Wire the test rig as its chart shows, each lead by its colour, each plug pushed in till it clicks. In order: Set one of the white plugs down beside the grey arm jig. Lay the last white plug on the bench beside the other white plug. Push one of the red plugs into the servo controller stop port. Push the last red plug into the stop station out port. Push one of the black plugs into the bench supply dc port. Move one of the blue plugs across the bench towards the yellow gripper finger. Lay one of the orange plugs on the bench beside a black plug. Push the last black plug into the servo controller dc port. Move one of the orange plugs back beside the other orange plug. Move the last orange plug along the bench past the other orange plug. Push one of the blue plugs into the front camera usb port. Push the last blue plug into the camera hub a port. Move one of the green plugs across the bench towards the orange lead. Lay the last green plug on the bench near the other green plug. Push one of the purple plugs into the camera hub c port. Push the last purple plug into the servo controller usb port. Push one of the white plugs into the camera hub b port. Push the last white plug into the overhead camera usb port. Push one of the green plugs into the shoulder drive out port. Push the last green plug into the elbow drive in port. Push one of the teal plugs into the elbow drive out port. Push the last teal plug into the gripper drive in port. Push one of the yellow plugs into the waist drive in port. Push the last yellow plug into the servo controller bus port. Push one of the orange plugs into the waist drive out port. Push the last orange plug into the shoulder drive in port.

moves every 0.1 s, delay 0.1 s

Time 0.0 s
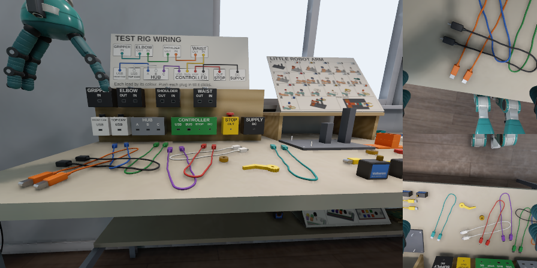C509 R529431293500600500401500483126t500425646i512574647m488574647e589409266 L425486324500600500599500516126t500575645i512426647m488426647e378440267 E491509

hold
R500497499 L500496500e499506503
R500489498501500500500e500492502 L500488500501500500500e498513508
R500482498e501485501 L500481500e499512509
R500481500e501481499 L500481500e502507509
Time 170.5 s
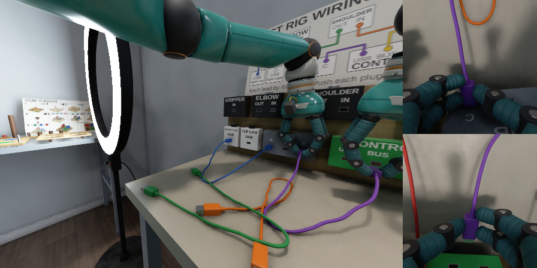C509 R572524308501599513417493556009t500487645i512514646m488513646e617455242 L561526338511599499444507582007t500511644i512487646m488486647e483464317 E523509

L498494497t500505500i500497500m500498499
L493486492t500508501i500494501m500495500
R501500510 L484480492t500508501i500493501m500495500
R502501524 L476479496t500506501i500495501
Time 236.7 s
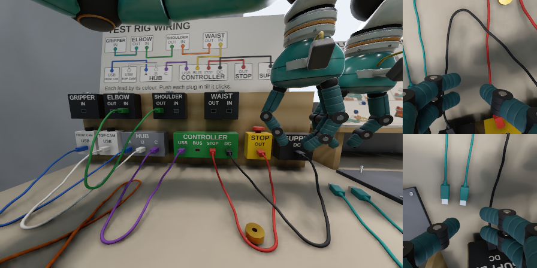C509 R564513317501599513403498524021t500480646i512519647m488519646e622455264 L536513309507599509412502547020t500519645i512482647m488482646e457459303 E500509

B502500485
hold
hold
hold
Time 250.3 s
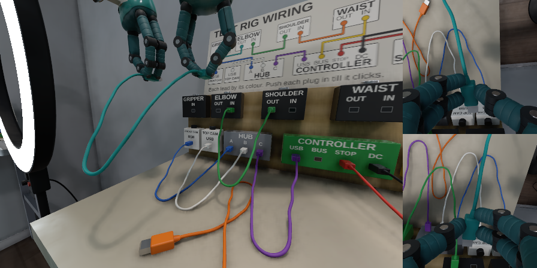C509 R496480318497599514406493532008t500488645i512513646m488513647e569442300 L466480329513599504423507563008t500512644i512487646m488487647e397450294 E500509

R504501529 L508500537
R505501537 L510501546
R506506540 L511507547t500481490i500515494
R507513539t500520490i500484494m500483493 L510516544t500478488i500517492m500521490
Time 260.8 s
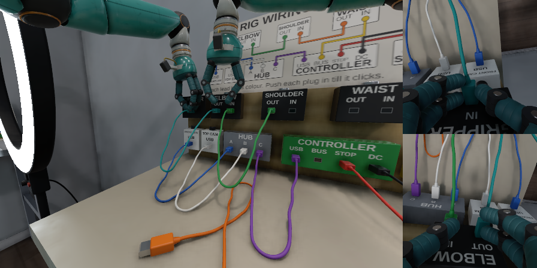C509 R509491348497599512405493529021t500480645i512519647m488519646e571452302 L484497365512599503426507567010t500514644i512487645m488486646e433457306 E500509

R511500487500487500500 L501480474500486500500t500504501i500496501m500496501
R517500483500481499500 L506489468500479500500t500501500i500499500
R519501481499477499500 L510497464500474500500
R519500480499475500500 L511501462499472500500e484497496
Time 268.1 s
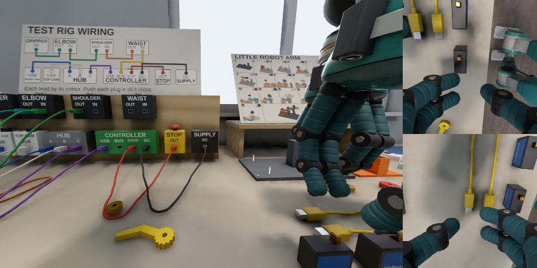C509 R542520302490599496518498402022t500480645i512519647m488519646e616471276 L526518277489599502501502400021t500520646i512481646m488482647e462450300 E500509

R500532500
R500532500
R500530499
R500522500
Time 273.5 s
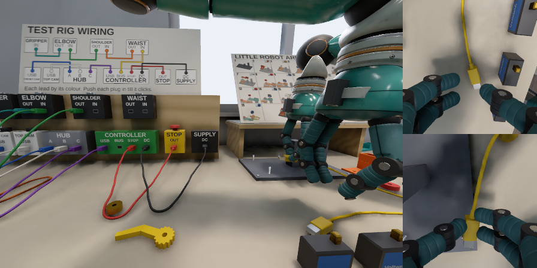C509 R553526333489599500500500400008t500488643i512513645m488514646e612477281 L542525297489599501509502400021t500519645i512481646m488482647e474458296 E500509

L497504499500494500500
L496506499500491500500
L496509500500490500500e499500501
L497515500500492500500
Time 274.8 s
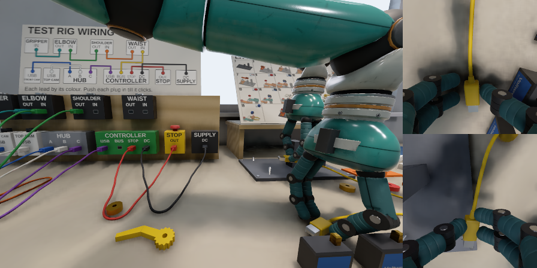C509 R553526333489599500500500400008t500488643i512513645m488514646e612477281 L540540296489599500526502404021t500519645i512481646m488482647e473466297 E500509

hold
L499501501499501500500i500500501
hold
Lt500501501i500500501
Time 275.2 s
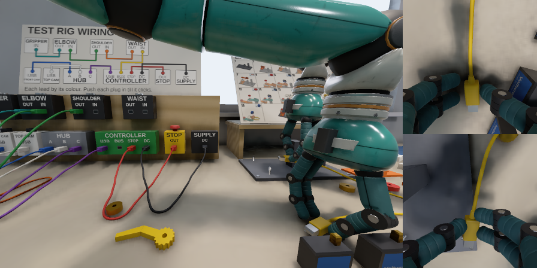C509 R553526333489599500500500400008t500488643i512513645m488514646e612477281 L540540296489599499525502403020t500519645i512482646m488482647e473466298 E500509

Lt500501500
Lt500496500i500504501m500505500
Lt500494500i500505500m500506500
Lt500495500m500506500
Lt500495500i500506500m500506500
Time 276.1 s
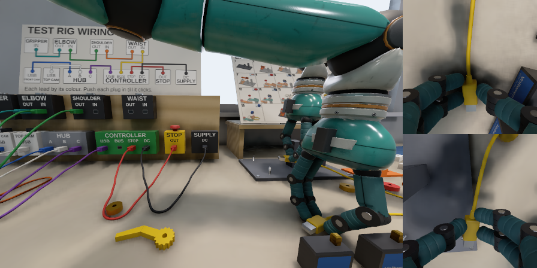C509 R553526333489599500500500400008t500488643i512513645m488514646e612477281 L540540296489599499525502403010t500514645i512486646m488487647e473466298 E500509

R500498500 L500500499t500473485i500521490m500523489
R500488500 L500492499t500479489i500516493m500519491
R500477501 L500482500t500482491i500514494m500517493
R500465502 L500470501
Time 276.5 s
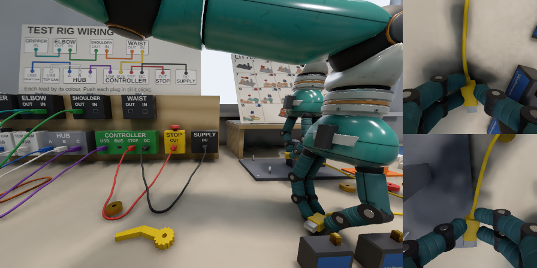C509 R553523333489599500500500400008t500488643i512513645m488514646e612476281 L540538296489599499525502403008t500512644i512488646m488487647e473465298 E500509

R500457503 L500463501
R500457503 L500460501e500475497
R500463502 L500459501
R500479501e497488502 L500459501
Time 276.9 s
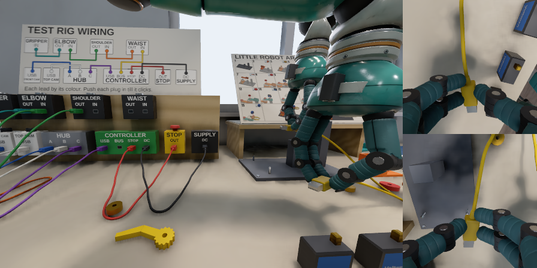C509 R553507334489599500500500400008t500488643i512513645m488514646e610469283 L540524296489599499525502403008t500512644i512488646m488487647e472456297 E500509

L500460501
R500500500 L500464502
R500499500 L500468502
R500488500500501500500 L499470501500501501500
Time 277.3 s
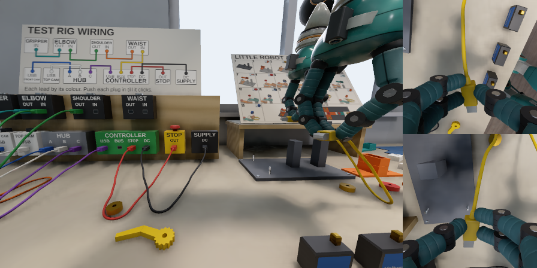C509 R553502334489599500500500400008t500488643i512513645m488514646e609466283 L540506297489599499525502403008t500512644i512488646m488487647e471447295 E500509

R500475500500502500500e497484501 L498470501501503501500
R499461500500503500500e494474502 L496461502500505500500
R499454500500505500500e492467500 L494454503500507500500e496476491
R498463500500508500500e493473499 L490463506501511500500
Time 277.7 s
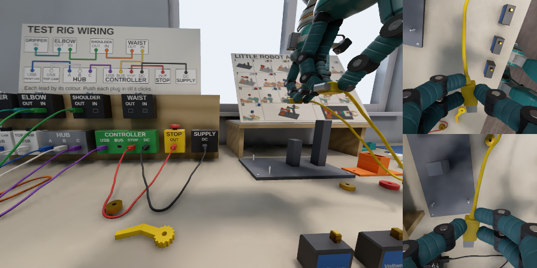C509 R553488334489599500497500400008t500488643i512513645m488514646e607459284 L538488298489599500520502402008t500512644i512488646m488487647e471440293 E500509

R497478500499512500500e494481500 L486479508501516500500
R496493501499513500500e498489498 L485493511500518500500
R496498501500513500500e499491498 L485498512500518501500
R496500499499514500500 L485501512500518501500e484496504
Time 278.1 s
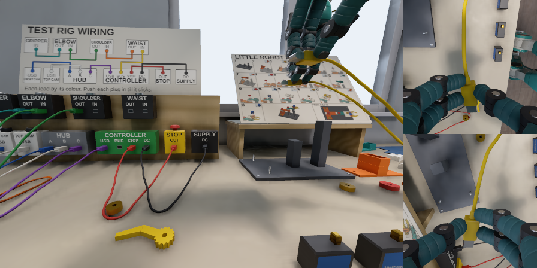C509 R551480334489599502479499402008t500488643i512513645m488514646e605450283 L533480302489599503496503400008t500512644i512488646m488487647e466435292 E500509

R496499498500514501500 L485500511501518500500e482492503
R495500498500513501500 L485500511501518500500e482496504
R495501499499513500500 L486500512500519500500
R494501499499514500500 L487500513500519500500
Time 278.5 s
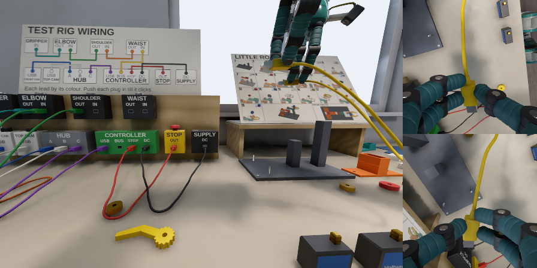C509 R549480334489599503459498409008t500488643i512513645m488514646e605449283 L526480307490599507468504405008t500512644i512488646m488487647e459433295 E500509

R493500499500514500500 L487500512500518500500
R493499498500513500500 L487500511500518500500
R493500498500513501500 L487500512501518500500
R493500499499513501500 L488500512501519500500
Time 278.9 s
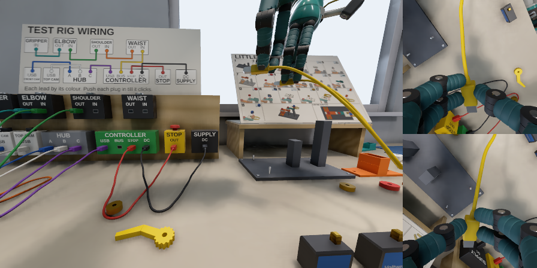C509 R546480333490599505441498419008t500488643i512513645m488514646e604448284 L520480313493599510443504418008t500512644i512488646m488487647e452435297 E500509

R492500499499514500500 L489500512500519500500
R492500498500514500500 L489500513500518500500
R491500498500513501500 L489499512501518500500e487503503
R491500498500513501500 L489500511500518500500e485502502
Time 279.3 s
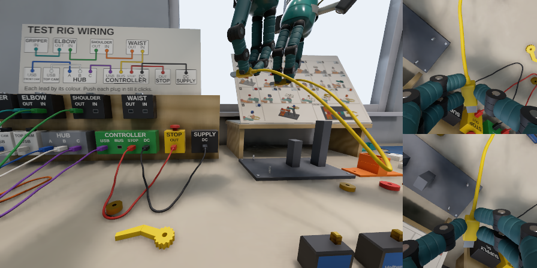C509 R543480332490599506426497433008t500488643i512513645m488514646e603448285 L515480318496599512422504438008t500512644i512488646m488487647e446437299 E500509

R491500499500514500500 L490500512500519500500e486503502
R491500499500514500500 L490500513500519499500
R490500499500513501500 L490500512501518499500
R490500499500513501500e495495502 L491500512501518500500
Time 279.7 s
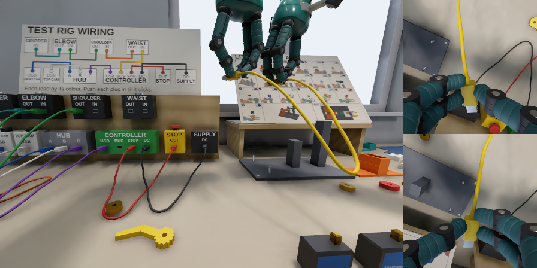C509 R539480332491599508413496450008t500488643i512513645m488514646e601447286 L511480324501599512408505462008t500512644i512488646m488487647e440439301 E500509

R490500499500513501500e494493502 L492499511500519500500
R489500499500513501500 L491500511500518500500
R488500499500513501500 L491500512500518500500
R488500499500514500500 L492500512500518499500
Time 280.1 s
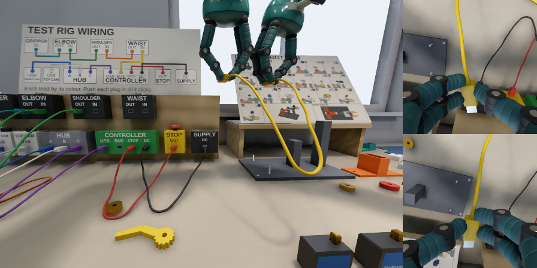C509 R534480331491599510405494469008t500488643i512513645m488514646e599445287 L507480329504599512401506490008t500512644i512488646m488487647e435441302 E500509

R489500500500514500500 L492500511500518499500
R488500500500513501500 L493500511501519500500
R488500500500513501500 L493500511501519500500
R488500500500513501500 L493500510500518500500
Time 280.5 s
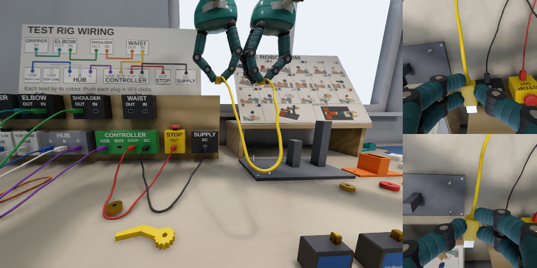C509 R529480331493599511401494489008t500488643i512513645m488514646e595444289 L504480334508599511402506518008t500512644i512488646m488487647e432444302 E500509

R487499501500513501500 L494500509500518500500t500479489i500516493m500519491e496501500
R489499501500511501500t500517492i500486494m500485494 L496500507500515500500t500476487i500518492m500521490
R492499501500507500500t500520490i500483493m500483492 L498501504500510500500t500474485i500520490m500523488
R495500501500504500500t500522488i500481492m500481491 L501502501500506500500
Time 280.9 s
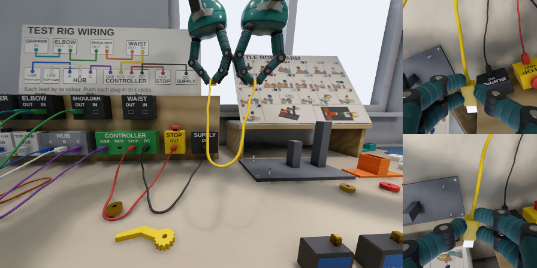C509 R524481331493599512401492507008t500488643i512512645m488514646e592443291 L501480338512599508409507540007t500512644i512488646m488488647e430445303 E500509

Rt500524487i500480491m500480490
hold
L503500497
hold
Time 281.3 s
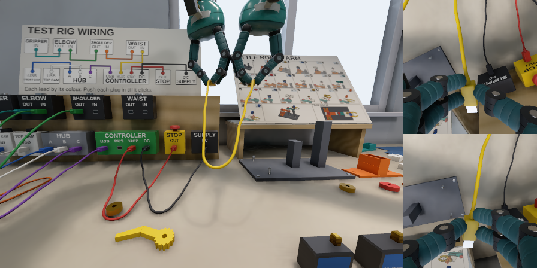C509 R524481331494599513401492509007t500488643i512511645m488513646e591443291 L500480338512599507410508543007t500512644i512488645m488488647e429446303 E500509

hold
hold
hold
R506499499e503505499 Le503502501
R513499497
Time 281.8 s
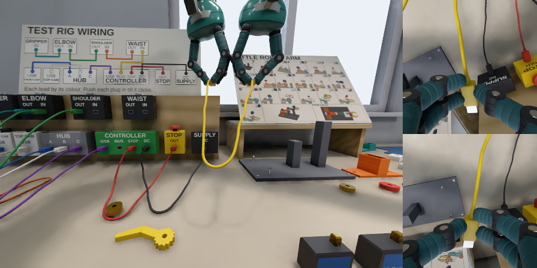C509 R524480331493599513401492509007t500488643i512511645m488513646e591443291 L500480338513599507410508543007t500512644i512488645m488488647e429446303 E500509

R517500495t500522488i500482492m500481491 Lt500476487i500518492m500521490
R515498496t500516493i500487495m500485494 Lt500482491i500514494m500517492
R509501497
hold
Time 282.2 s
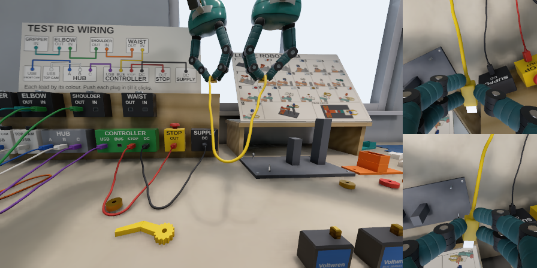C509 R530479330493599513401492509008t500488644i512512646m488514646e596443289 L501479338512599508410507544008t500512644i512488646m488487647e430445303 E500509

Rt500517492i500486494
hold
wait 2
B500501501
B501504506
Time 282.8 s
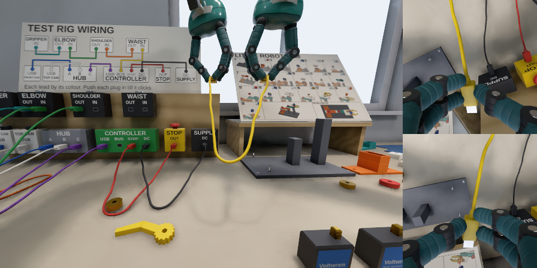C509 R530479330494599513401493509008t500488644i512512646m488514646e597443288 L501479338512599508410507544008t500512644i512488646m488487647e430445303 E500509

B502510516
B502518527
B503525536
B504529542
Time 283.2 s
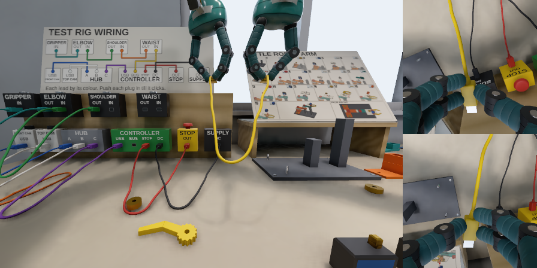C509 R530479330493599513401492509008t500488644i512512646m488514646e599443287 L501479338511599508410507544008t500512644i512488646m488487647e433445304 E500509

B504531547
B503533549
B503532548
B503529543
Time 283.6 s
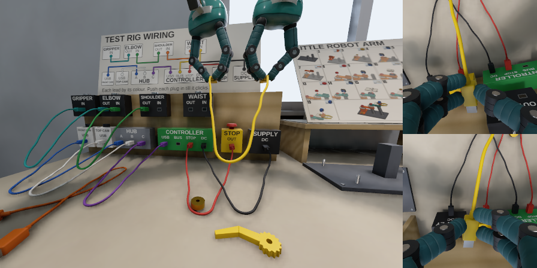C509 R530479330494599512401493509008t500488644i512512646m488514646e600443286 L501479338512599508410507544008t500512644i512488646m488487647e434445304 E500509

B503524537
B503518528
B502511518
B501505507
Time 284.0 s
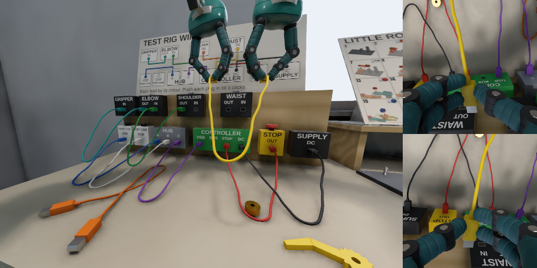C509 R530479330494599512401493509008t500488644i512512646m488514646e598443287 L501479338512599508410508544008t500512644i512488646m488487647e432445303 E500509

hold
hold
hold
hold
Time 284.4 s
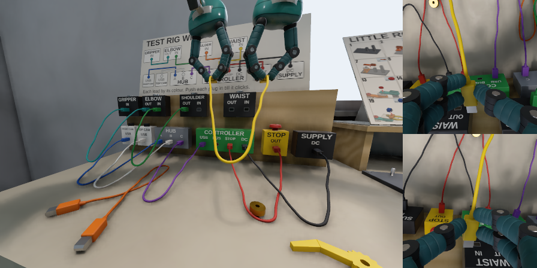C509 R530479330494599513401493509008t500488644i512512646m488514646e596443288 L501479338512599508410507544008t500512644i512488646m488487647e430445303 E500509

hold
hold
hold
R505500502 L493507502
R509500505 L486516504
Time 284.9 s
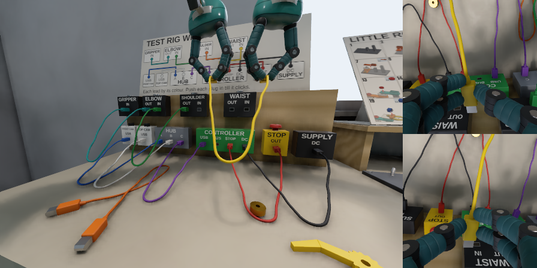C509 R530479330494599513401493509008t500488644i512512646m488514646e596443288 L501479338512599508410507544008t500512644i512488646m488487647e430445303 E500509

R506500510 L487528506
R499500515 L494538508
R488501516 L506542510
R480503514 L516542512500499500500
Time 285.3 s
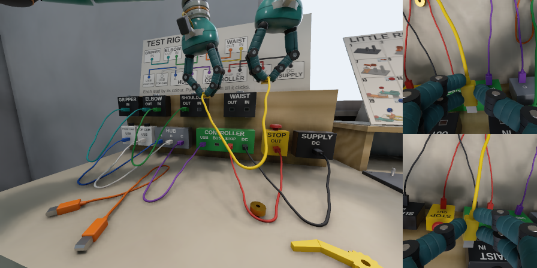C509 R532479334494599512401492509008t500488644i512512646m488514646e596444289 L497490340512599508410507544008t500512644i512488646m488487647e425452305 E500509

R483510511500499500500 L517542513e516519505
R491518510 L512543514t500480490i500515494m500518492e513519504
R498526511 L508545513t500478488i500517492m500520490e509522503
R502530512 L505544512t500479489i500517493m500519491e506523502
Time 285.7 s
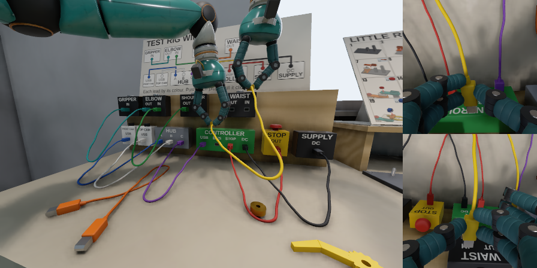C509 R526483339494599512401493508008t500488644i512512646m488514646e590446294 L503509346511599507410507543008t500512644i512488646m488487647e431461307 E500509

R503527511 L503533509t500478488i500517492m500520490
R502521508 L501523506t500482491i500514494m500517492
R501511504 L500511503
L500503501
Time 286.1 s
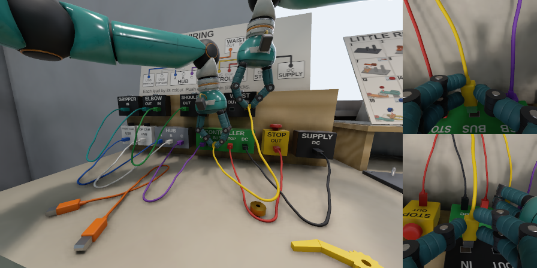C509 R527494344494599512401493508008t500488644i512512646m488514646e590451295 L504524350511599507410507543008t500512644i512488646m488487647e433469307 E500509

hold
hold
hold
hold
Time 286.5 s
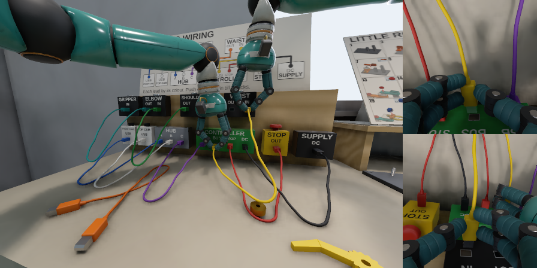C509 R527496344494599512401493508008t500488644i512512646m488514646e590452295 L504525350512599508410507543008t500512644i512488646m488487647e433469307 E500509

hold
hold
hold
hold
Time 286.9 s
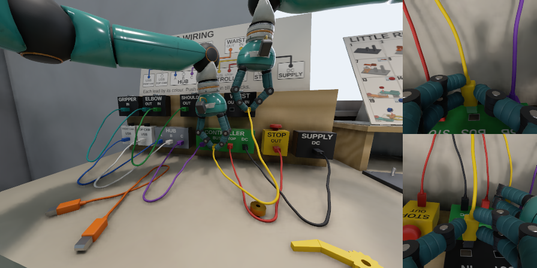C509 R527496344494599512401493508008t500488644i512512646m488514646e590452295 L504525350512599508410507543008t500512644i512488646m488487647e433469307 E500509

hold
hold
hold
R500500501
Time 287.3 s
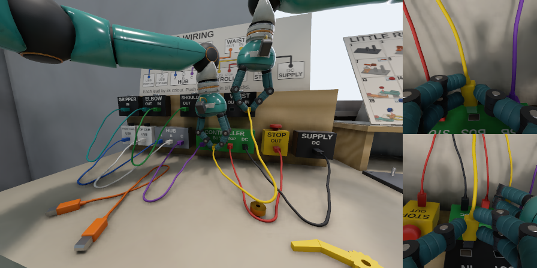C509 R527495344494599512401493508008t500488644i512512646m488514646e590452295 L504525350512599508410507543008t500512644i512488646m488487647e433469307 E500509

R501500504 L500501502501500501500
R502499505499501500500 L501501503
R501499504 L501501503502501501500
L501500503502501501500
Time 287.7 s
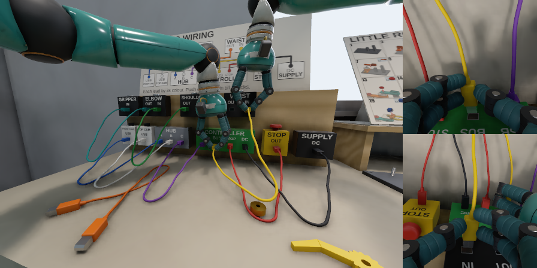C509 R527495345494599512401493509008t500488644i512512646m488514646e590452295 L504525351511599509410506543008t500512644i512488646m488487647e434469307 E500509

R500500501 L501500504502500501500
R501500503 L501500504
R501500505 L502500504
R501500505 L502500505
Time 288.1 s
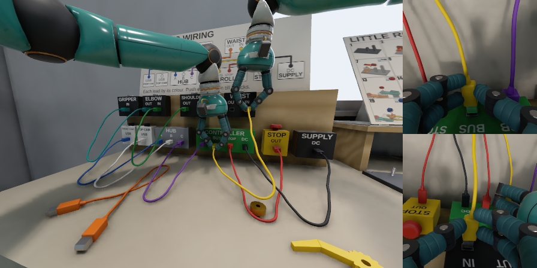C509 R528495347494599511401493509008t500488644i512512646m488514646e589452296 L505526353509599511410504544008t500512644i512488646m488487647e435469307 E500509

R502500505 L502500506
R502500506t500519491i500485493m500484493 L501499506
R502501508t500521489i500483492m500481492 L501500508t500479489i500516493m500519491
R502501509t500524487i500481491m500479491 L502500509t500476487i500519492m500521490
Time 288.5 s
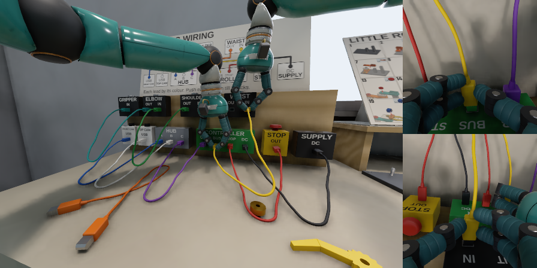C509 R528495348494599511401493509008t500488644i512512646m488514646e589452297 L505526354509599511410504544008t500512644i512488646m488487647e437469308 E500509

R502501509t500525486i500480490m500478490 L502500509t500474485i500521490m500523488
R503501510 L502500511
R503501511 L503500512
R504501513 L503500513m500523489
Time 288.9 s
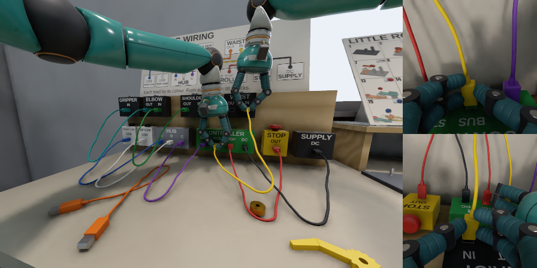C509 R528495350494599511401493509007t500488644i512512646m488513646e588453298 L506526356509599510410504544007t500512644i512488646m488487647e439470308 E500509

R504501514501500499500e497496501 L503501514
R504501513 L503501513
R504501515 L503501515
R501503504500500500500 L501503504500500500500
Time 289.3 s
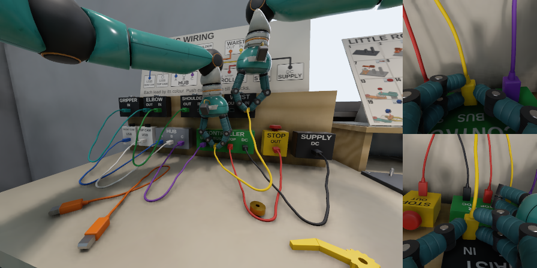C509 R529495351494599510401494508007t500488644i512512646m488513646e587452298 L506526357509599509410504544007t500512644i512488646m488487647e441470308 E500509

R501502504501501500500 L501502503501499499500
hold
hold
hold
